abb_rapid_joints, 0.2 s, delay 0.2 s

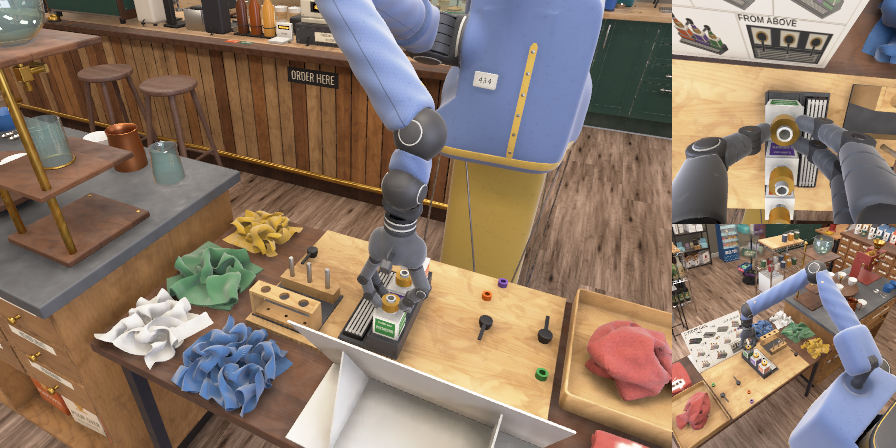R joints 119 13 -135 97 -51 23 -100, 805 -60 139, 0 -3 -100, 1 -100 3, 26, tips 0 -27 175, 15 23 177, -15 21 177. Torso joints 644. Base. Camera 1486 165 803, -74 -38 -56, -45 89 -1
MoveAbsJ [118.8,13.1,-135.5,96.8,-51.0,23.2,-100.4], vmax, fine, tool0;
g_MoveTo 26.3;
Set_thumb [0.0,-26.7,175.4];
Set_index [15.2,23.4,177.3];
Set_middle [-15.2,20.9,177.1];
Set_torso [644.3];
Set_base [0.0,0.0,0.0];

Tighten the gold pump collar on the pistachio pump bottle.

MoveAbsJ [114.6,16.4,-128.2,95.2,-58.7,21.5,-54.7], vmax, fine, tool0;
g_MoveTo 11.1;
Set_thumb [0.0,-6.6,168.0];
Set_index [15.2,5.7,171.4];
Set_middle [-15.2,5.4,171.1];
